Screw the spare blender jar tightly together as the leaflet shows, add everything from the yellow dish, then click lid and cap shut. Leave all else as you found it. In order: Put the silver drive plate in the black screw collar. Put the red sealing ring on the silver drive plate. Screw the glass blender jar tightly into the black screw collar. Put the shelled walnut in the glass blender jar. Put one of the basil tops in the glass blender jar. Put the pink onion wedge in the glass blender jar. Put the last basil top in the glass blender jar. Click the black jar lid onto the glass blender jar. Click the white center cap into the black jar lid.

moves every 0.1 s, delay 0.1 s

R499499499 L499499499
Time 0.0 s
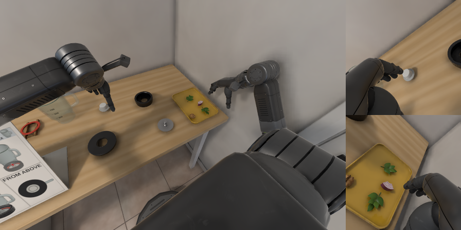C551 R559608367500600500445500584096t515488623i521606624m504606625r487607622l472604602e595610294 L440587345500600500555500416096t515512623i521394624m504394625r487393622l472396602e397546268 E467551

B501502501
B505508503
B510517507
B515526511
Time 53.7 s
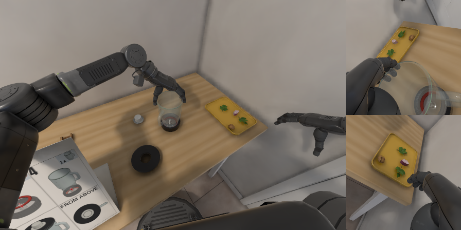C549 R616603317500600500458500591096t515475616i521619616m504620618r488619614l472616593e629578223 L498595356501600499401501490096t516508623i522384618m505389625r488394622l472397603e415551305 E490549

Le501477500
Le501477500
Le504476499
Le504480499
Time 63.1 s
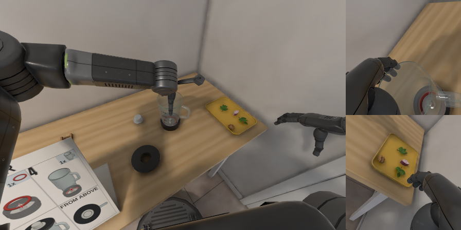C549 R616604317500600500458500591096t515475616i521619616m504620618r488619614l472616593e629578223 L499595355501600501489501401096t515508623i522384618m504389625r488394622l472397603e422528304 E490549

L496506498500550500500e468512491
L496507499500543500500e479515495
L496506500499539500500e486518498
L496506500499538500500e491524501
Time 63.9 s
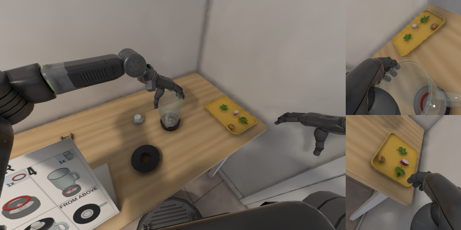C549 R616603317500600500458500591096t515475616i521619616m504620618r488619614l472616593e629578223 L497595356501600499405501468096t515508623i521384618m504389625r488394622l472397603e411546304 E490549

L499506501499525499500e515517507
L499506500500512500500e509507504
Le504504502
L499506499500501500500
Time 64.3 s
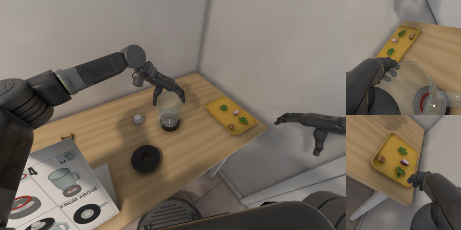C549 R616604317500600500458500591096t515475616i521619616m504620618r488619614l472616593e629578223 L497596356501600499401501489096t516508623i521384618m504389625r488394622l472397603e415551305 E490549

hold
L499501500500499500500
L499495500500497500500
L499492499500487500500
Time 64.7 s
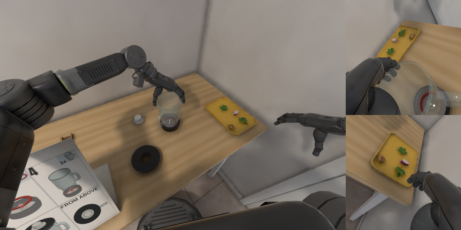C549 R616604317500600500458500591096t515475616i521619616m504620618r488619614l472616593e629578223 L497596356501600499401500487096t516508623i521384618m504389625r488394622l472397603e414550305 E490549

L500490498500475499500e486476493
L500491496500467499500e488465492
L501493495500464499500e495461493
L501495496500463500500
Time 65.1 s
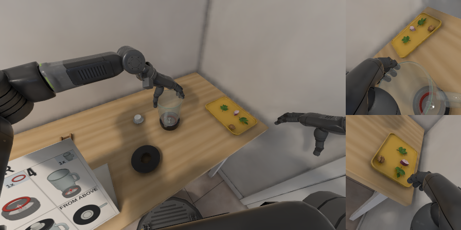C549 R616603317500600500458500591096t515475616i521619616m504620618r488619614l472616593e629578223 L497594355501600499415501448096t516508623i521385618m504389625r488394622l472397603e410538301 E490549

L501496497500463500500e507470497
L501497497500463499500e509490502
L502497498500462499500e510509507
L502498498500456500500
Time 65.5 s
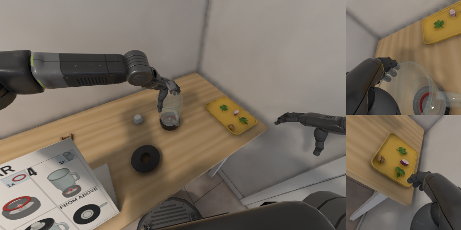C549 R616604317500600500458500591096t515475616i521619616m504620618r488619614l472616593e629578223 L498594354502600500452501412096t516508623i521385618m504389625r488394622l472397603e412533302 E490549

L502497499500449500500
L503497499501444500500
L504497500501443500500
L503497500500442500500
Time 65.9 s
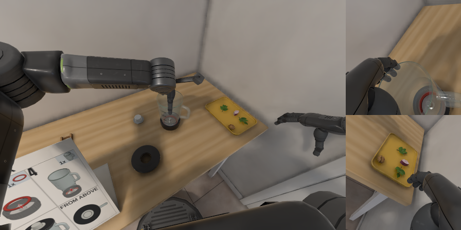C549 R616604317500600500458500591096t515475616i521619616m504620618r488619614l472616593e629578223 L499594354502600502525501403096t516508623i521385618m504389625r488394622l472397603e429532307 E490549

L502497501500442500500e556514510
L501498501500449500500
L501499500499459500500
L500504499499472500500
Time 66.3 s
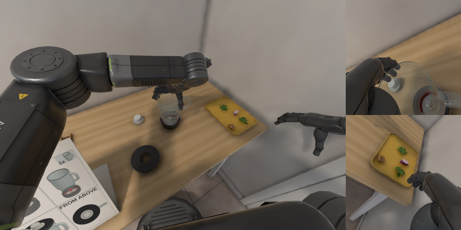C549 R615604317500600500458500591096t515475616i521619616m504620618r488619614l472616593e629578223 L500593355500600503583501444096t516508623i521385618m504389625r488394622l472397603e448538310 E490549

L499511499499486501500
L498512498500504501500
L497506498500522500500t495470501i498529507
L496506498499539500500e465505501
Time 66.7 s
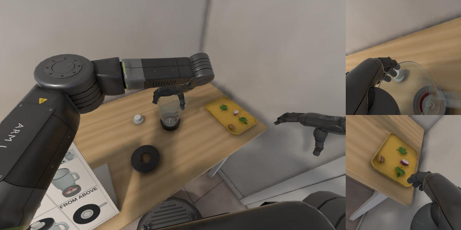C549 R615604317500600500458500591096t515475616i521619616m504620618r488619614l472616593e629578223 L500596355500600503583501444096t516508623i521385618m504389625r488394622l472397603e447540311 E490549

L496506498499552501500
L495506498500558501500
L495506498500559500500
L495506498499560500500e448505487
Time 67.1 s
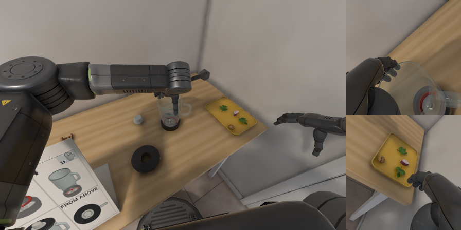C549 R615604317500600500458500591096t515475616i521619616m504620618r488619614l472616593e629578223 L499596355502600502521501402096t516508623i521385618m504389625r488394622l472397603e426541308 E490549

L495507498500559501500e453507485
Re500502501 L495506499500555500500e462509486
L496506499500549500500e473510490
L495506500500545500500
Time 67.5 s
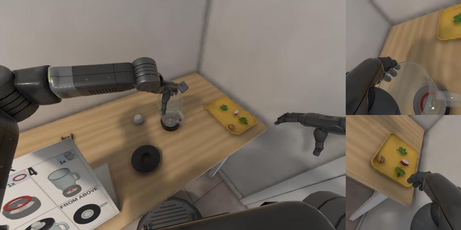C549 R616603317500600500458500591096t515475616i521619616m504620618r488619614l472616593e629578223 L498596355501600500448501415096t515508623i521385618m504389625r488394622l472397603e411542303 E490549

L496506501500543500500
L496506502499542499500
L496506502499541499500
L496506502500539500500
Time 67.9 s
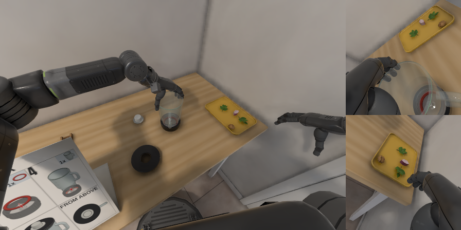C549 R616603317500600500458500591096t515475616i521619616m504620618r488619614l472616593e629578223 L497596355501600499409501458096t516508623i521385618m504389625r488394622l472397603e410549303 E490549

L497506502500535500500
L497506502499523500500
hold
L497506500500502500500
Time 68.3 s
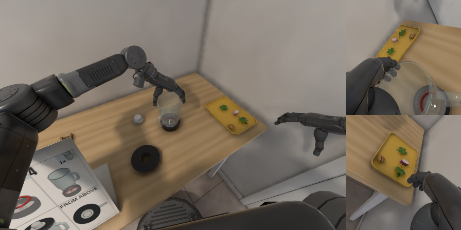C549 R616604317500600500458500591096t515475616i521619616m504620618r488619614l472616593e629578223 L497596356501600499401501489096t516508623i522385618m504389625r488394622l472397603e415554305 E490549

hold
hold
Le500498500
Le499490500
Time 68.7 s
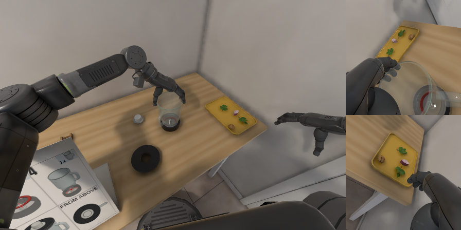C549 R616604317500600500458500591096t515475616i521619616m504620618r488619614l472616593e629578223 L497596356501600499401501489096t515508623i522385618m504389625r488394622l472397603e415553305 E490549

Le499483500
Le501477500
Le504474500
Re500497499 Le505476500
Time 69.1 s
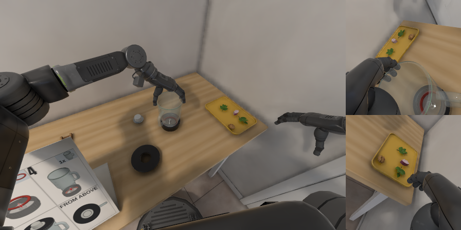C549 R615604317500600500458500591096t515475616i521619616m504620618r488619614l472616593e629578223 L497597356501600499401501489096t515508623i522385618m505389625r488394622l472397603e415546305 E490549

Le506474500
Le506480500
hold
L497506501
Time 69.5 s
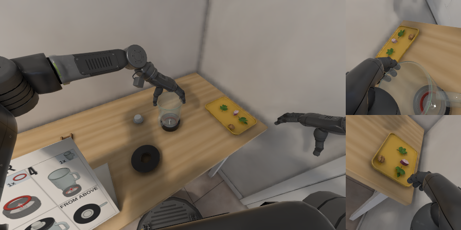C549 R616603317500600500458500591096t515475616i521619616m504620618r488619614l472616593e629578223 L497596356501600499401501489096t515508623i522385618m505389625r488394622l472397603e416537305 E490549

Lt496470501
hold
R498499501
R492496504499500502500 L497501500499499500500
R484492509498500504500 L497495500499496500500
R473488515497499508500 L498492500500486500500e495482494
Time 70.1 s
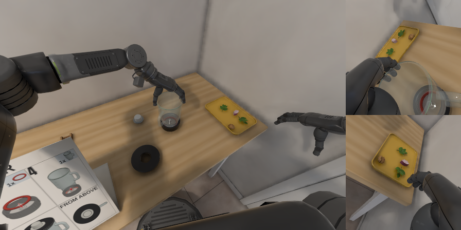C549 R614602318498600499458500591096t515475616i521619616m504620618r488619614l472616593e630577225 L497596356501600498401500488096t515508623i522385618m505389625r488394622l472397603e416536304 E490549

R465485519497499512500 L499490499501475500500e496468491
R462485519497499514500 L500491497501467500500e502453487
R464488518497499512500 L501495495500464499500e518441485
R465490518497499511500 L502496495500463499500e539433483
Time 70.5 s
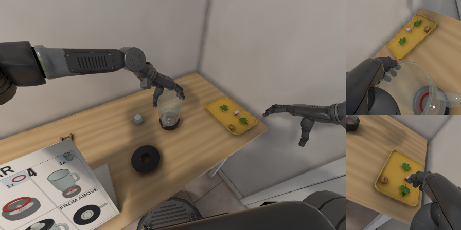C549 R600598325482598494457497590096t515475616i521619616m504620618r488619614l472616593e634572235 L497595355501600499412500453096t515508623i522385618m504389625r488394622l472397603e418519299 E490549

R471493515497499509500 L501496497500468500500
R477495511498500507500 L501496498500476500500
R481497509499500505500 L500497498500481499500
R481496509499500505500e501496512 L499497498500482499500e548474484
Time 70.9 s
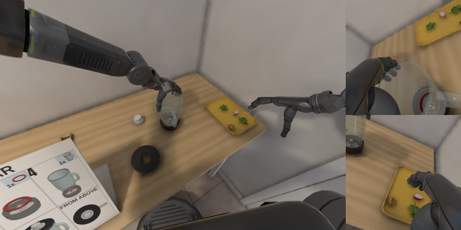C549 R588595331471595490456496590096t515475616i521619616m504620618r488619614l472616593e636568243 L498595354501600500438501422096t515509623i522385618m504389625r488394622l472397603e437499292 E490549

R482496509499500505500 L498496498500482500500e539482487
R482497509499500505500 L499497498500482500500e526491492
R479498511499499506500 L500497499500478500500e523494493
R471498515498499508500e503477521 L501498499500471500500e522498496
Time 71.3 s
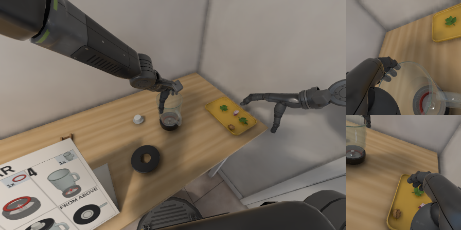C549 R581594335464593488456495590096t515475616i521619616m504620618r488619614l472616593e637564249 L498594354502600500459501409096t515509623i522385618m504389625r488394622l472397603e450493287 E490549

R465498519497499510500e502470528 L502497499501464500500e515503501
R460499522497500512500e499469535 L503498499501459499500e507511509
R452500527496499514500 L503498499500451499500e506521518
R446501530496499515500 L503498500500445499500e507532526
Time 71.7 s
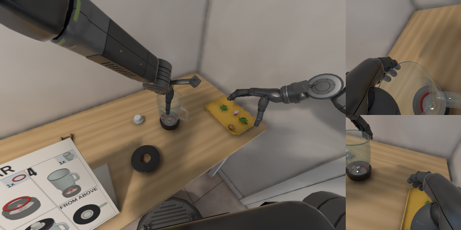C549 R566594343451586484456492589096t515475616i521619616m504620618r488619614l472616593e636552264 L499594354501600502510502401096t515509623i522385618m504389625r488394622l472397603e455496290 E490549

R443502532496499516500 L503498500500443499500e510543531
R445506530496500516500 L502498500500448500500e511547529
R445513528496500516500e475506552 L501498499499456500500e512545524
R450520523496500515500 L500501499499468500500e509539518
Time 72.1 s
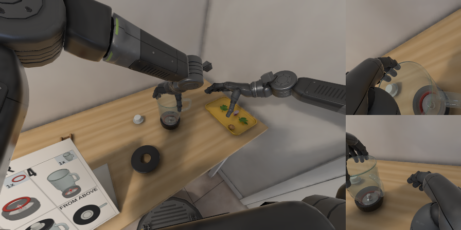C549 R543595356434572477456488589096t515475616i521619616m504620618r488619614l472616593e627546287 L500594354500600503576502436096t515509623i522385618m504389625r488394622l472397603e458514301 E490549

R460527515496499514500 L499506498500483499500e504529513
R468530510497500512500 L499510498500493500500t497470501e501522509
R473537506498500511500 L498508498500505500500e492515507
R476546503498500509500 L498507497500520500500e477516509
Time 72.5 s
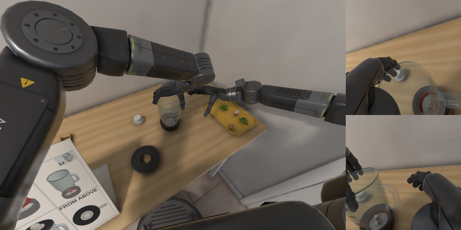C549 R526607362423557472457485589096t515475616i521619616m504620618r488619614l472616593e619562298 L500596355499600502589502455096t515509623i522385618m504389625r488394622l472397603e457523305 E490549

R476549498498500507500e481558501 L498507497499538500500e455522510
R470538493e482547498 L497507496499552500500e440530508
R465526488e485536498 L496507496499560500500e436523502
R465512488e487524500 L496507496500561500500e441512494
